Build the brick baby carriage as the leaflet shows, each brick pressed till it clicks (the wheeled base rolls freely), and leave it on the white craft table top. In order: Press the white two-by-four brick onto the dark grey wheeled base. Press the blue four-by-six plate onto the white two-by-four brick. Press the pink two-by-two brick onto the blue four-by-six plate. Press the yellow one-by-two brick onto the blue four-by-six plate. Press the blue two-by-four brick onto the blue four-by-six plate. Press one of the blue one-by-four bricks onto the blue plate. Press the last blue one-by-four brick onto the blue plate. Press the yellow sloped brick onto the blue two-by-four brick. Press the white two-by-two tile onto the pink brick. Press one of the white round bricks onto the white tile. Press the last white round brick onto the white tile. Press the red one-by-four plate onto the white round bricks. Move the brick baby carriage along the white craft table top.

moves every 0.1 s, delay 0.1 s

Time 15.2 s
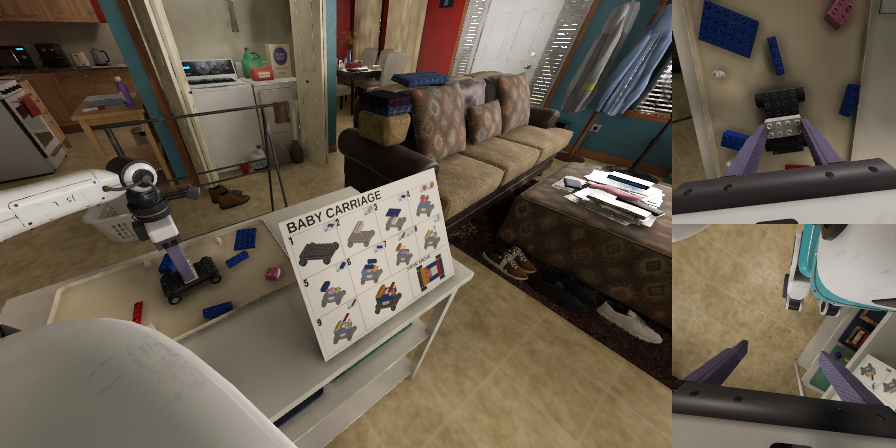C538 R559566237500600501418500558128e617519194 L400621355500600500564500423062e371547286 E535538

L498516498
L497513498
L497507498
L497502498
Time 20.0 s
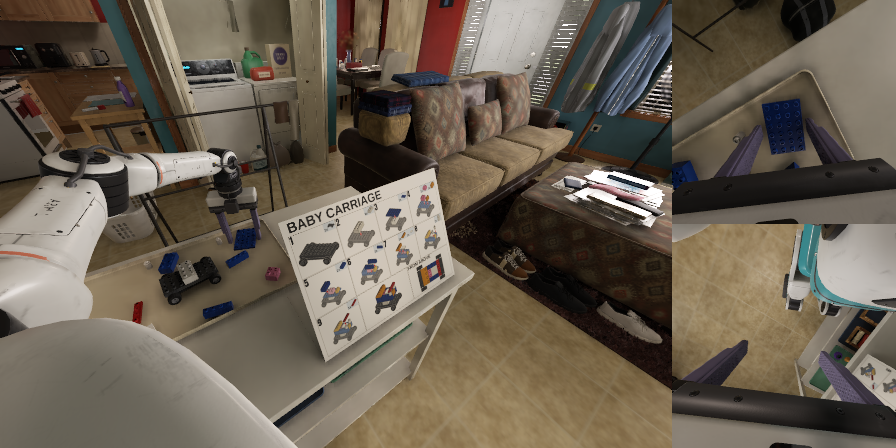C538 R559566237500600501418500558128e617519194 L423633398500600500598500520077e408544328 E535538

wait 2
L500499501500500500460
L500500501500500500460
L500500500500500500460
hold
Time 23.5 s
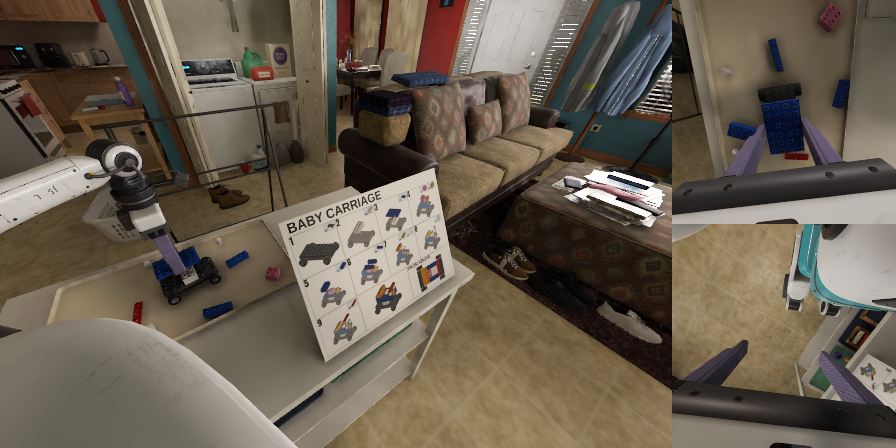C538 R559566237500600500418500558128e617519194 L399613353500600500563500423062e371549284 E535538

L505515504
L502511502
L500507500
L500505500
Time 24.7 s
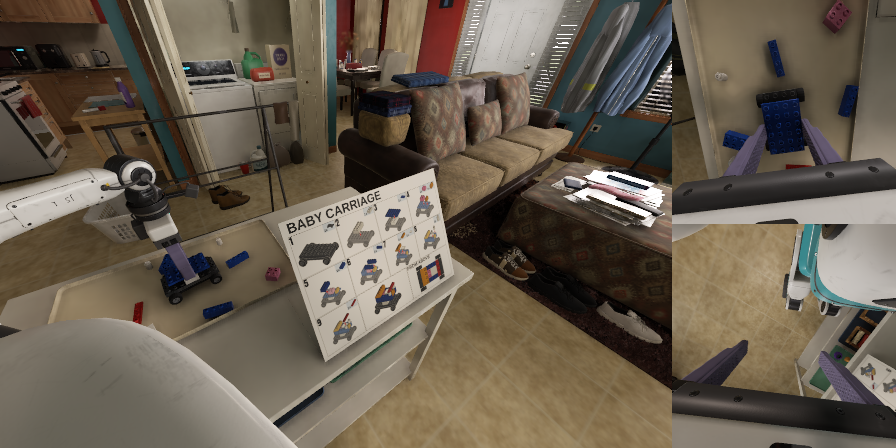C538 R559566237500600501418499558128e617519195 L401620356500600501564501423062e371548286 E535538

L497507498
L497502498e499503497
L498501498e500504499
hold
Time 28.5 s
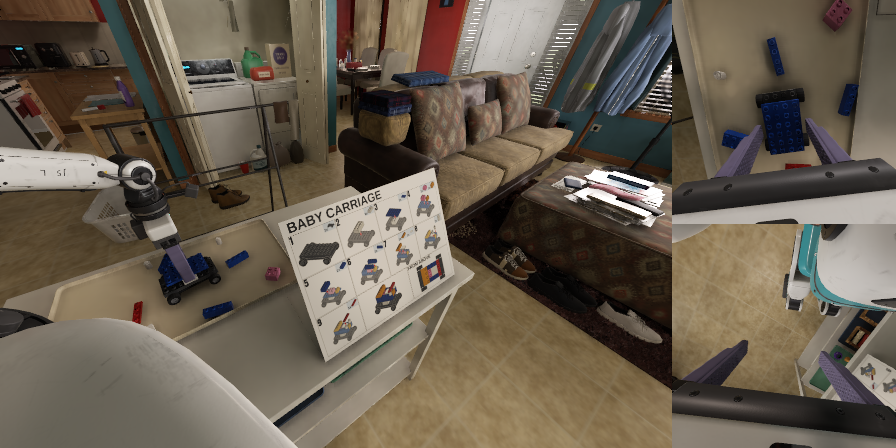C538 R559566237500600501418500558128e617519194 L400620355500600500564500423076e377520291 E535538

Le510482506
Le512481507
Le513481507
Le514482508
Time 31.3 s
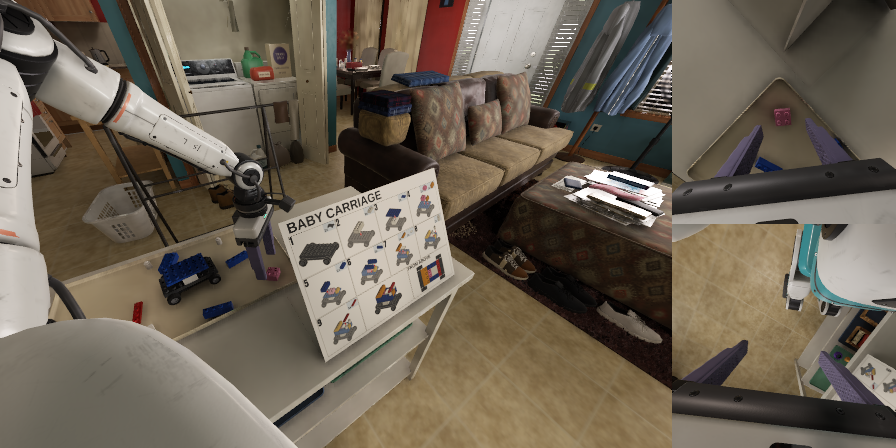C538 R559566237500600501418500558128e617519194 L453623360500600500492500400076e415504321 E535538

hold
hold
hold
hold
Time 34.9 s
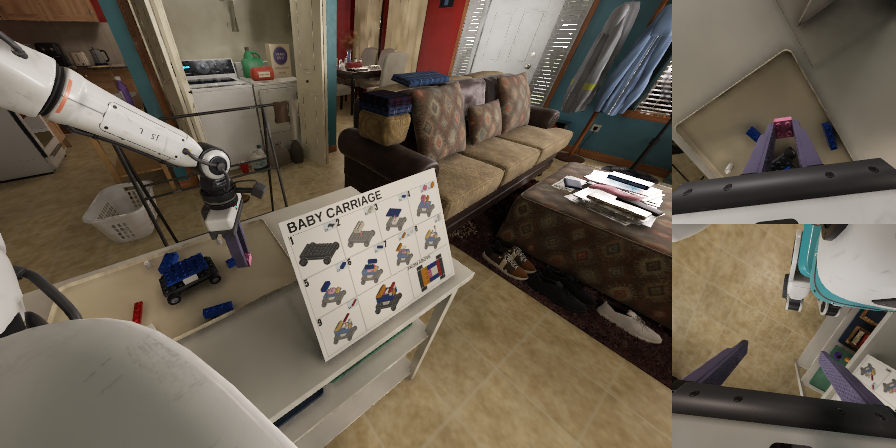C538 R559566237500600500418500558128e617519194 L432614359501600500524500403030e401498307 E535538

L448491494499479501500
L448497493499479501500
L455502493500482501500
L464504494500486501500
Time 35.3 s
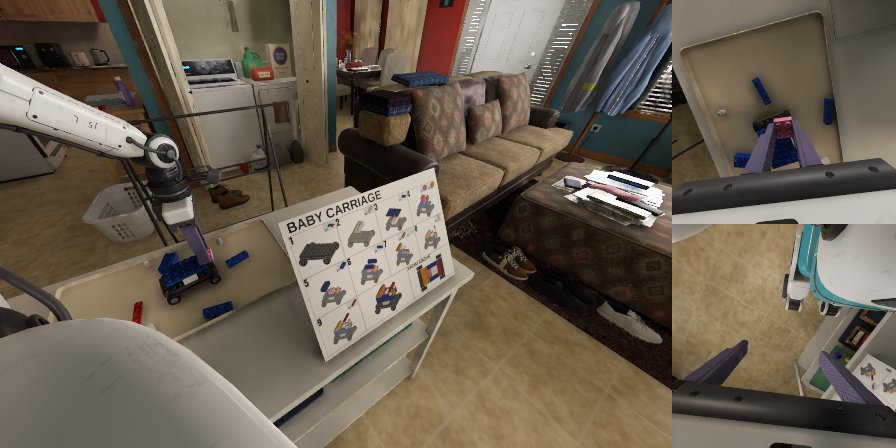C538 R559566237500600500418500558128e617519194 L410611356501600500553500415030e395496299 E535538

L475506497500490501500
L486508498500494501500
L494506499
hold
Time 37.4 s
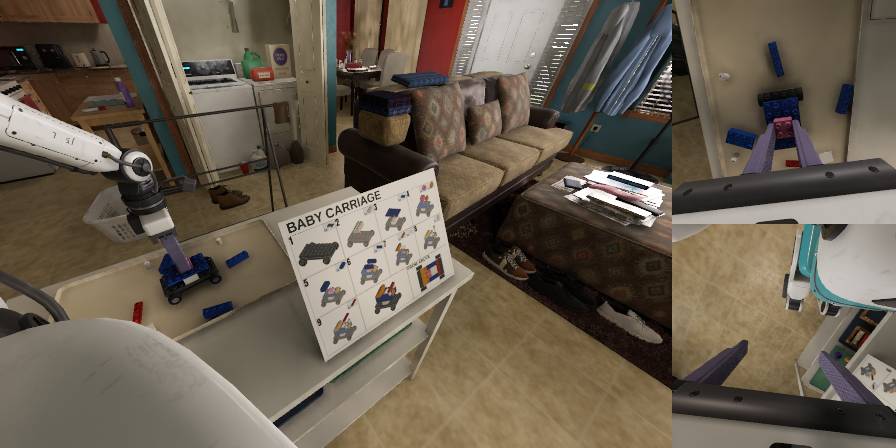C538 R559566237500600501418499558128e617519194 L400616355500600501563500422030e393499300 E535538

L499501499
L499500500
hold
L500500500
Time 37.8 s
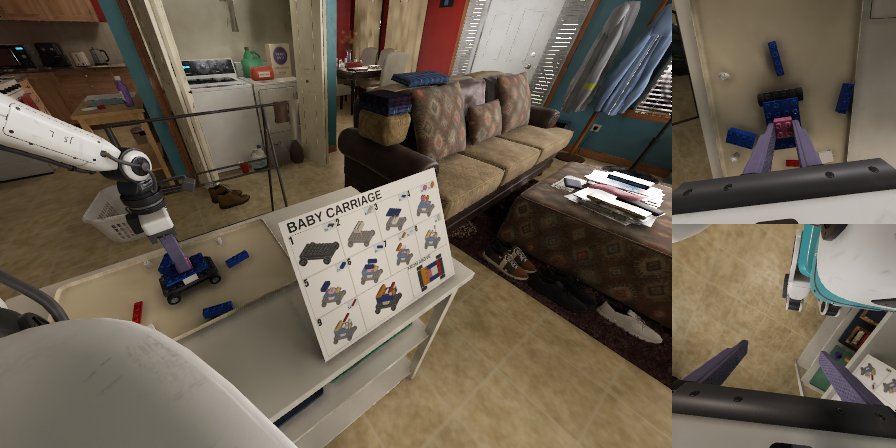C538 R559566237500600500418500558128e617519194 L400616355500600500563500422030e393499299 E535538

hold
L500500500500500500515
hold
hold
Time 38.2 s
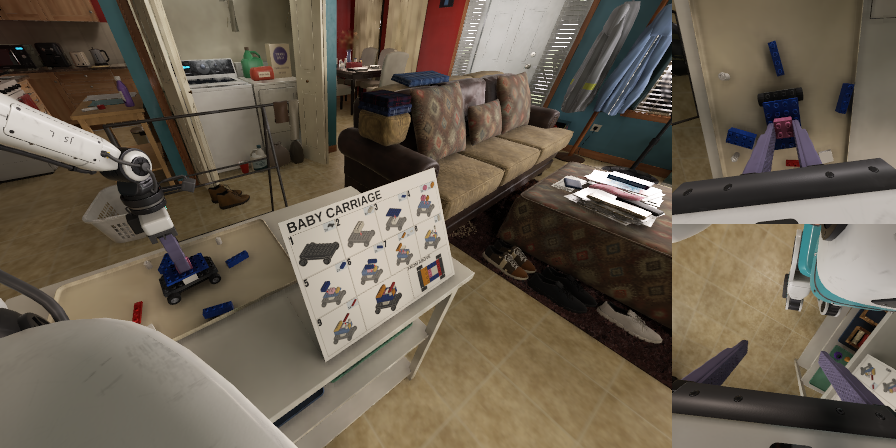C538 R559566237500600501418500558128e617519194 L400616355500600500563500422030e393499299 E535538

hold
hold
hold
L500491499500501500500
L499482496500504500500
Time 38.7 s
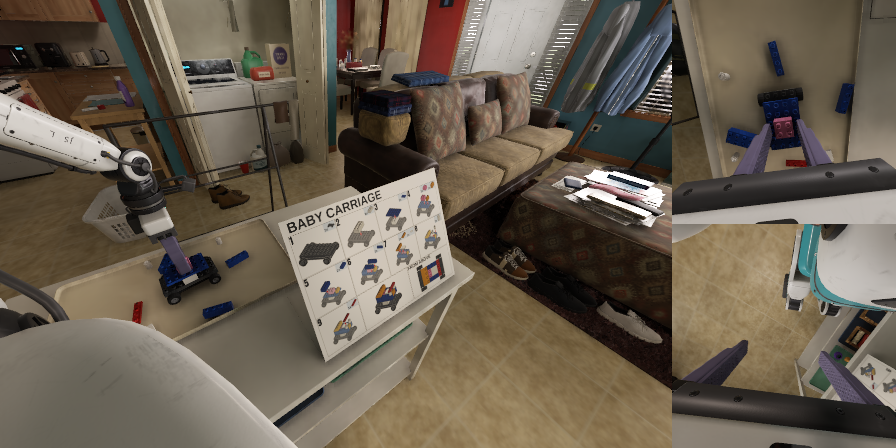C538 R559566237500600501418500558128e617519194 L400616355500600500563500422045e393499299 E535538

L495481486500512500500
L491487475499519500500
L487495465500524500500
L485501459500527500500e492490468
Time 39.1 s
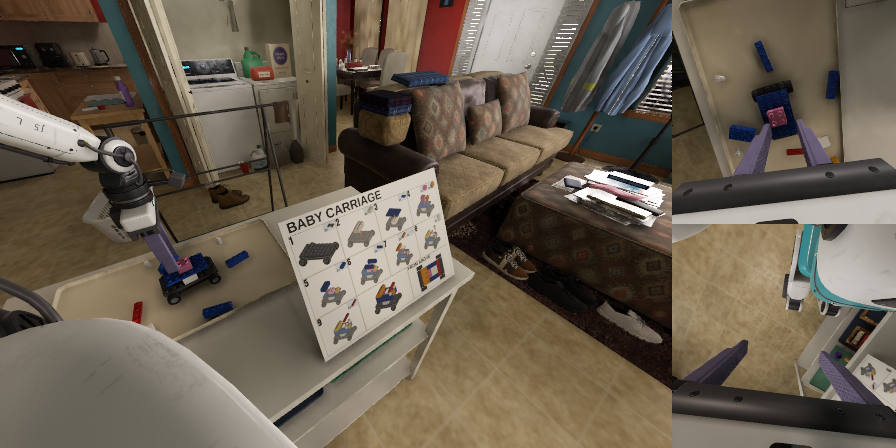C538 R559566237500600500418500558128e617519194 L398609349500600500549500413045e391494291 E535538

L485507457500528500500
L485513458499528500500
L486516458499528500500
L485516458499528501500
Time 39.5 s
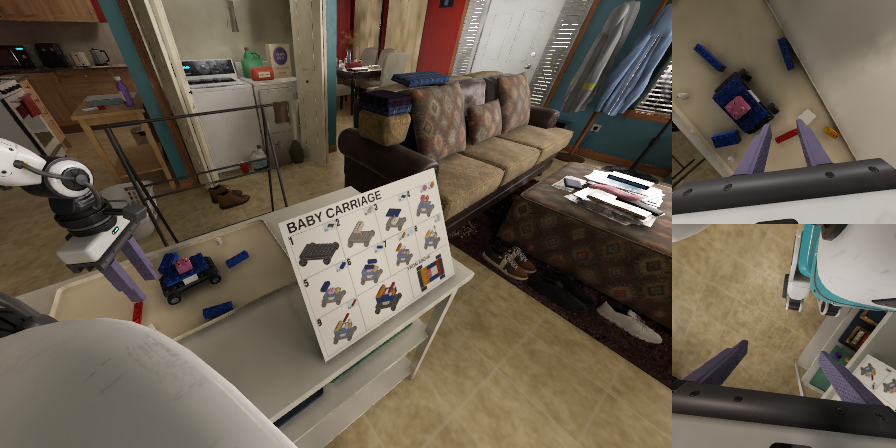C538 R559566237500600500418500558128e617519194 L392612331500600501510501401045e387492278 E535538

L485515458500527501500
L486514460500526500500
L488513466499523500500
L490512473499518500500
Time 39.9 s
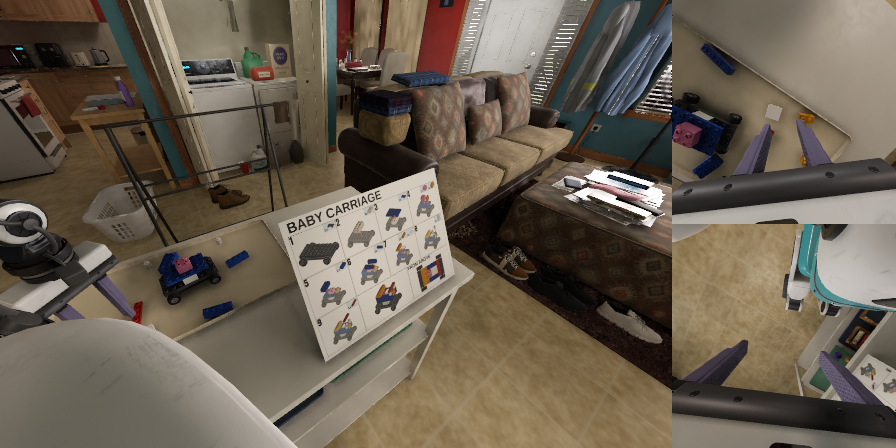C538 R559566237500600500418500558128e617519194 L385619313501600501469501405045e384492266 E535538

L493510481499512501500
L496507489499508501500
L498504495
L499501498500501500500
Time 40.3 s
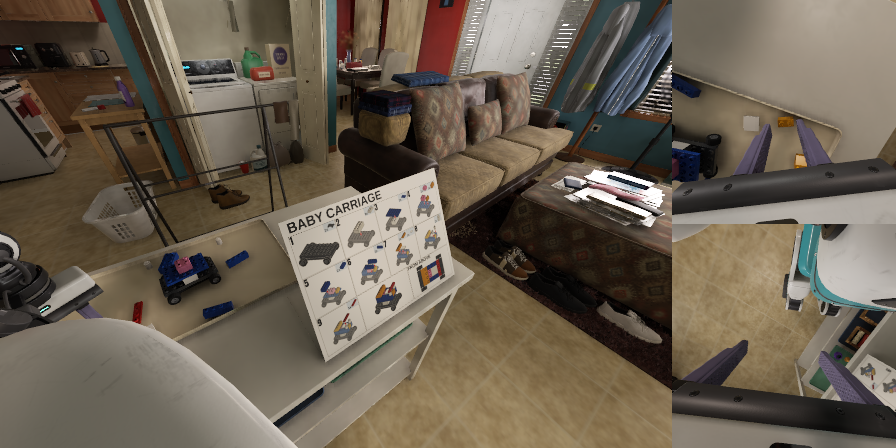C538 R559566237500600500418500558128e617519194 L382624304500600500450500414045e383494262 E535538

L500500500
hold
L500501500
L500507500499503500500
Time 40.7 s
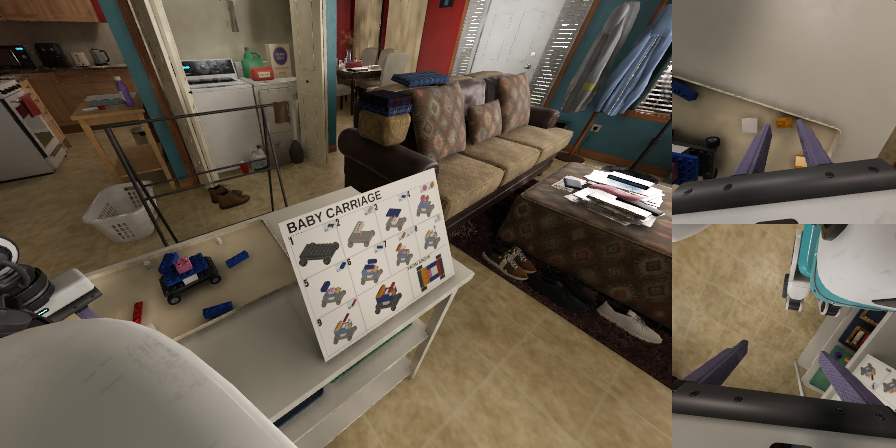C538 R559566237500600501418500558128e617519194 L382624304500600500450500414045e383494262 E535538

L500513501499506500500
L500515501
L500513500
L500507500
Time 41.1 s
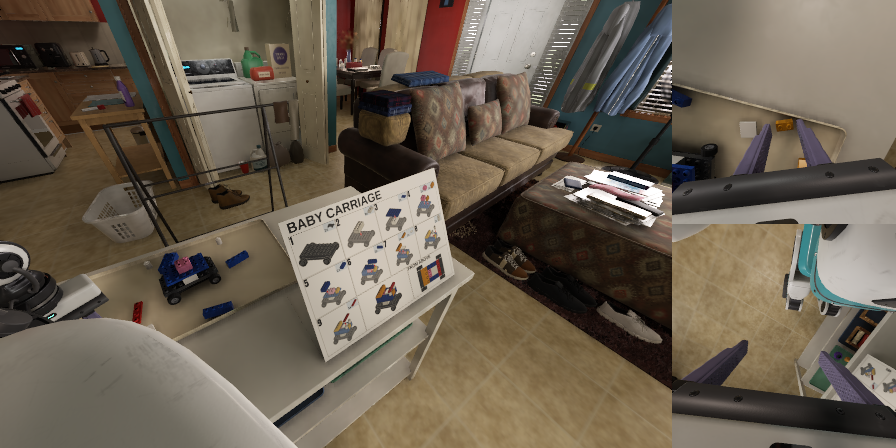C538 R559566237500600501418500558128e617519194 L382629304500600499445500416045e381497267 E535538

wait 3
L500500500500500500460
L500500500500500500460
L500500500500500500460
hold
hold
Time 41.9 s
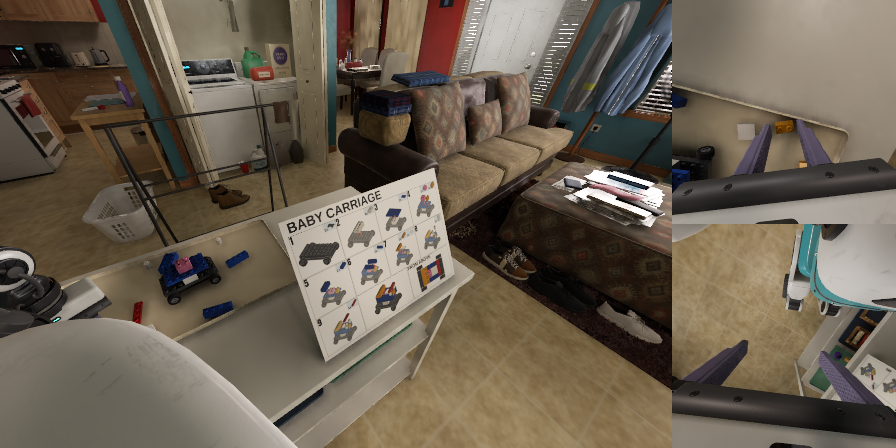C538 R559566237500600501418500558128e617519194 L382630304500600500445500416045e381497267 E535538

L500500500500500500469
hold
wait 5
L501492502500499500500
L502483505500496500500
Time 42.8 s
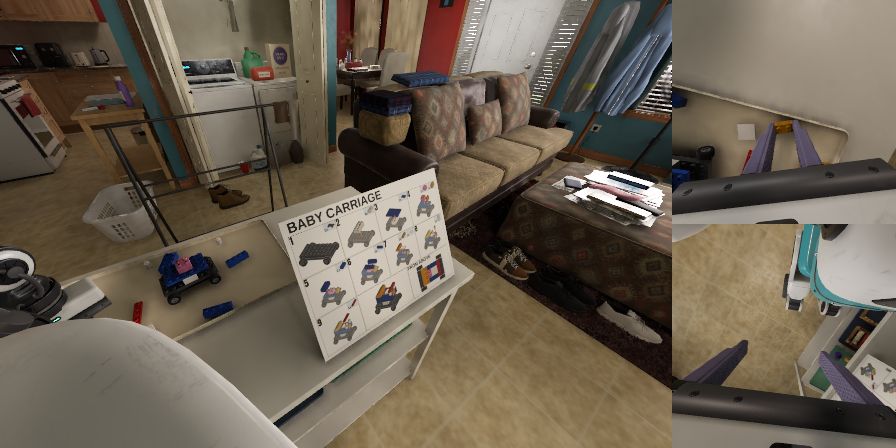C538 R559566237500600501418500558128e617519194 L382630304500600499445500416030e381497266 E535538

L506476514500490500500
L511473524500483500500
L513473531500478500500
L514474534500476500500
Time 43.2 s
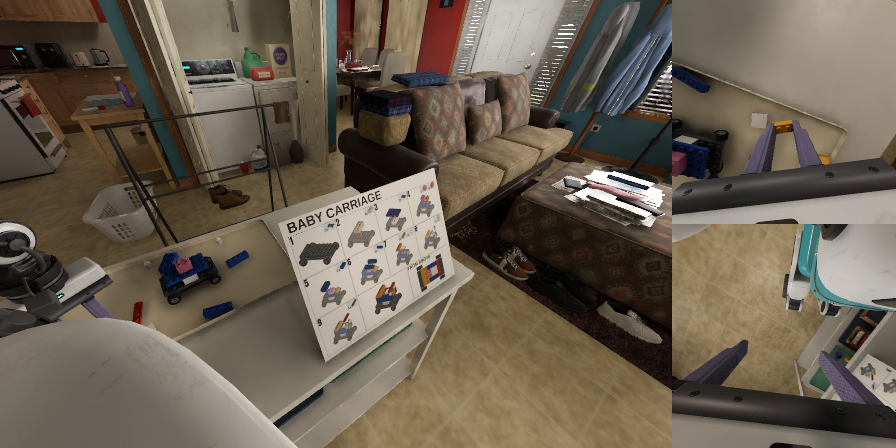C538 R559566237500600501418500558128e617519194 L386619312500600499462499407030e385492266 E535538

L515474534501475499500
L516475535501475499500
L516480537501475500500
L517487540500475500500
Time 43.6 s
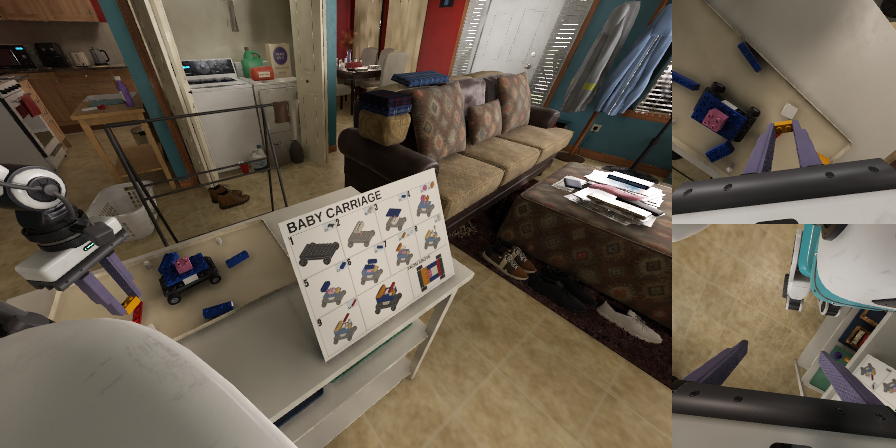C538 R559566237500600501418500558128e617519194 L392608327500600500499500400030e389489274 E535538

L517494542500474500500
L518498542501475500500
L518500541501476500500
L517500540501476500500e513507533
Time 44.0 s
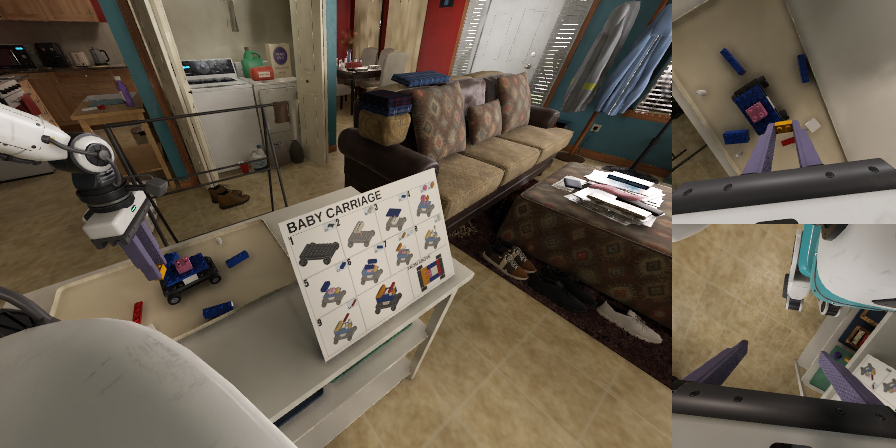C538 R559566237500600501418500558128e617519194 L400605345500600499536499407030e393491289 E535538

L515502534501479499500e513507528
L512504527501484500500e510507522
L507507518501490500500e505507515
L503508510501495500500
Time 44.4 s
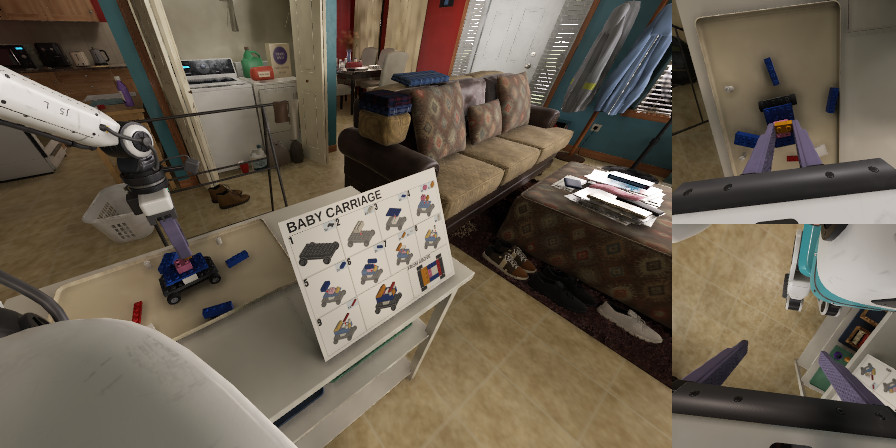C538 R559566237500600501418500558128e617519194 L406606358500600499561500421030e397494300 E535538

L501505504501498500500
hold
hold
hold
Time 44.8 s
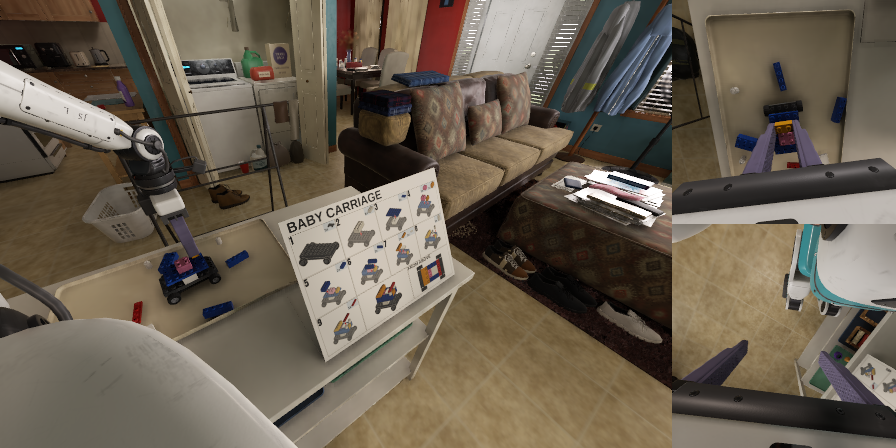C538 R559566237500600501418500558128e617519194 L406608360500600500563500423030e398495301 E535538

L503507503
L506513505500500499500
L504514503
L501511501
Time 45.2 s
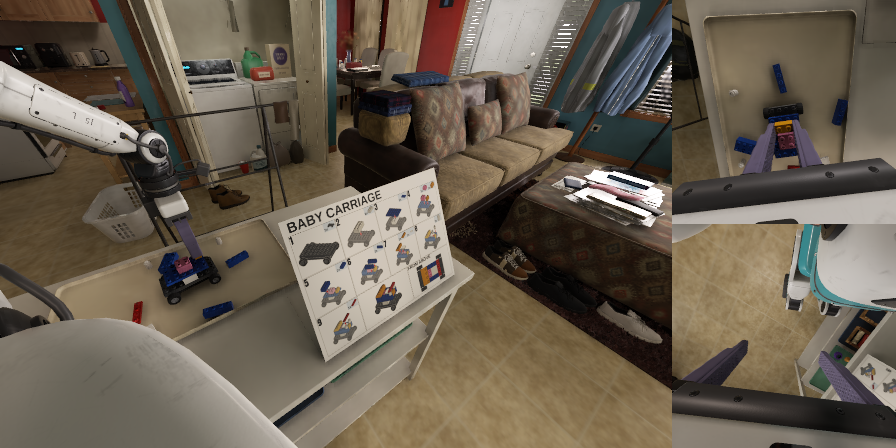C538 R559566237500600500418500558128e617519194 L408612361501600500563500423030e398498303 E535538

L500507500
L500505500
L500504500
L500504500
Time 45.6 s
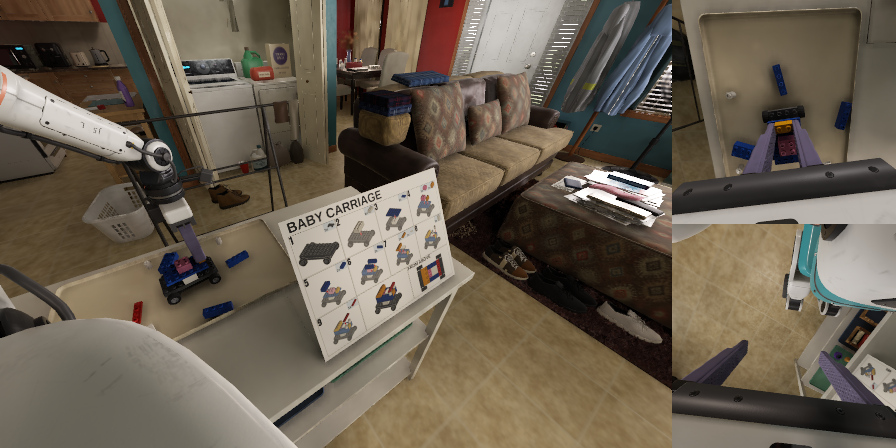C538 R559566237500600501418500558128e617519194 L408615361501600500563500423030e397499305 E535538

hold
hold
hold
L499504500
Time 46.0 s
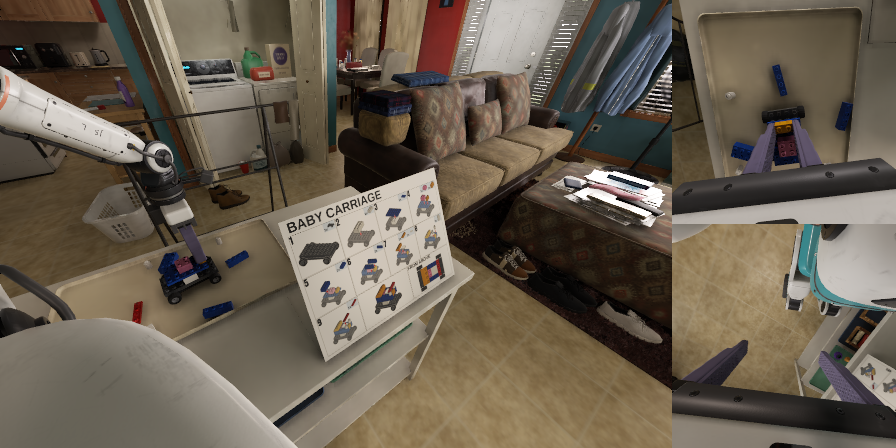C538 R559566237500600501418500558128e617519194 L408615362501600500563500423030e397499305 E535538

L499506500
hold
hold
hold
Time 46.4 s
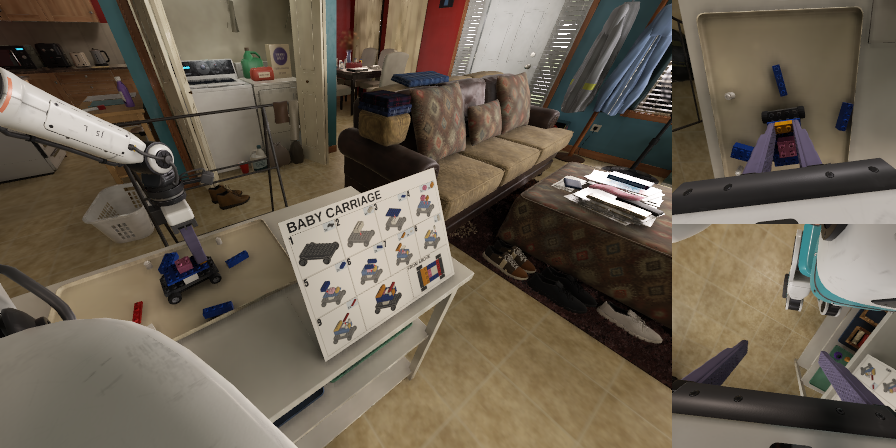C538 R559566237500600501418499558128e617519194 L408616362501600500563500423030e397500305 E535538

L499504499499500500515
hold
hold
hold
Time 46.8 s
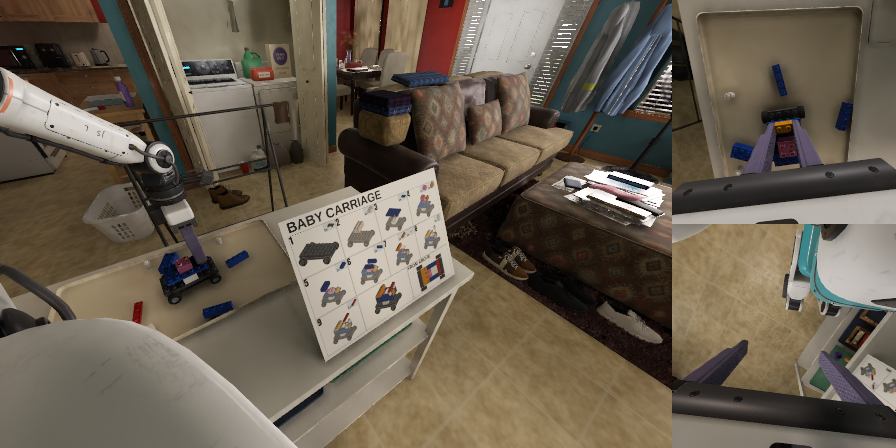C538 R559566237500600501418500558128e617519194 L408616361501600500563499423044e397500306 E535538

hold
hold
hold
hold
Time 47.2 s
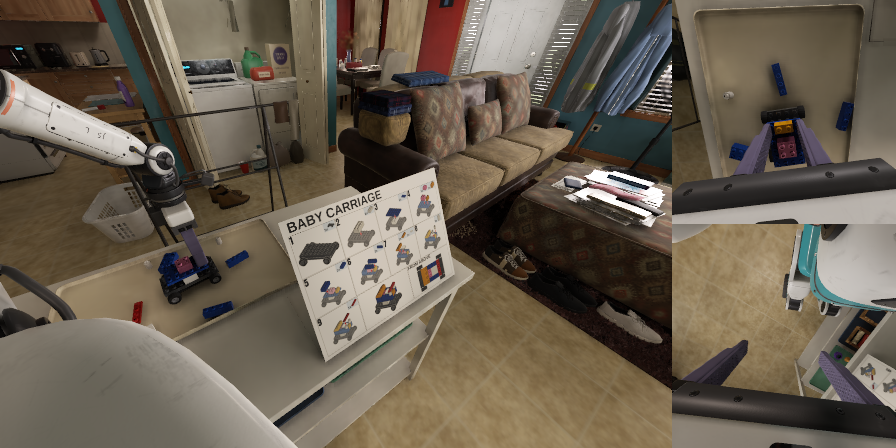C538 R559566237500600501418500558128e617519194 L408617361501600499563499423045e397500305 E535538

L499490500500500500534
L497481501500501500500
L487479504501505500500
L474483507500509500500
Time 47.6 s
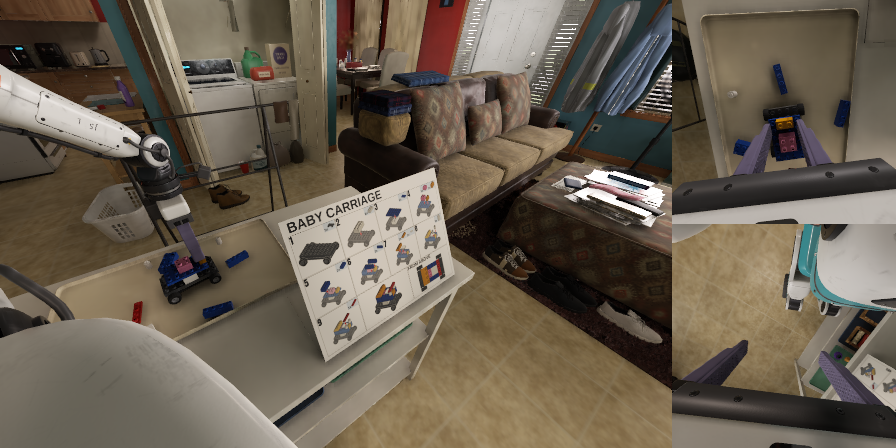C538 R559566237500600501418500558128e617519194 L405610362501600500561500421047e396498302 E535538

L460491511500513500500
L452500514500516501500
L453512513500517501500
L460523511500517501500
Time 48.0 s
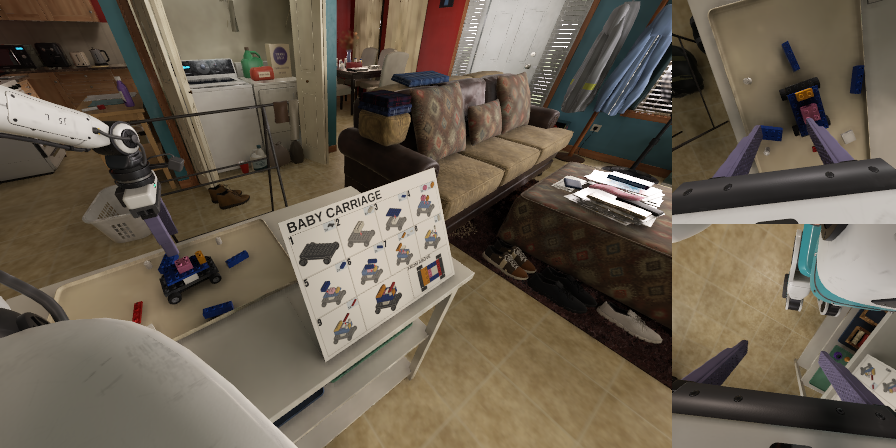C538 R559566237500600501418499558128e617519194 L389609367501600500545500411079e391503301 E535538

L471529508500515501500
L480530506501512501500
L488524504501508501500
L494515502500504501500
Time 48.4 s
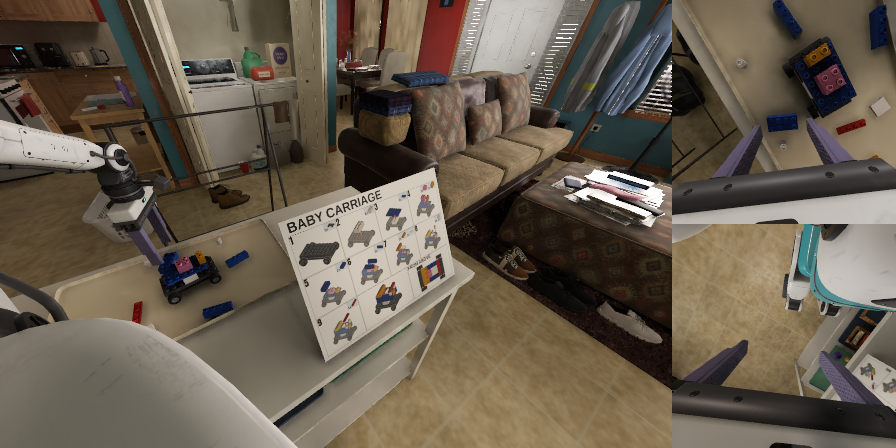C538 R559566237500600501418500558128e617519194 L377622370501600500524500403079e385519304 E535538

L497507501500502500500
hold
hold
hold
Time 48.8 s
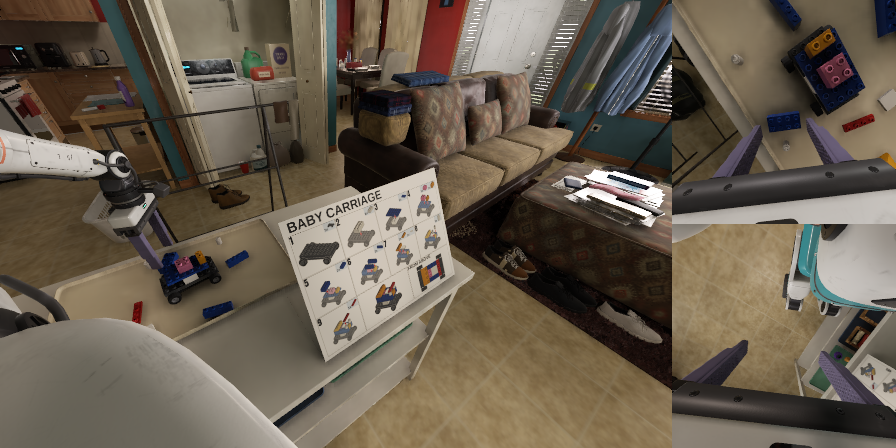C538 R559566237500600501418500558128e617519194 L376623370501600500523500403079e385520305 E535538

L502508501500499501500
L502517501
L501519500
L501514501
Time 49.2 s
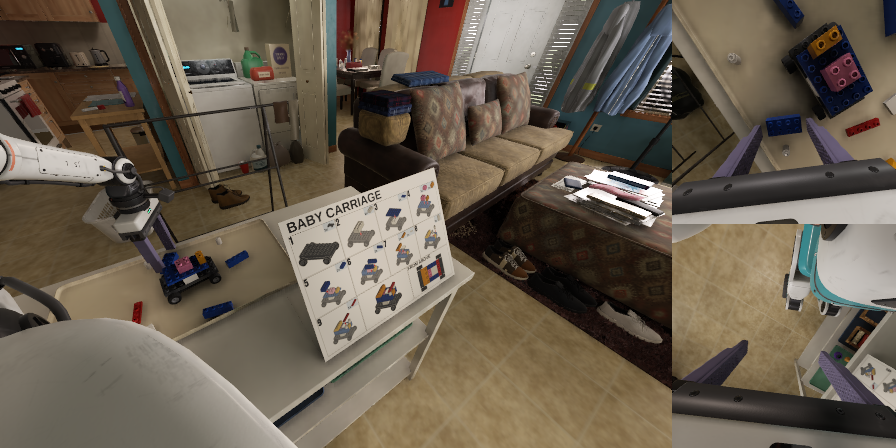C538 R559566237500600501418500558128e617519194 L377628370500600500523500403079e385523306 E535538

L500507500
hold
hold
L500500500
L500500500500500500460
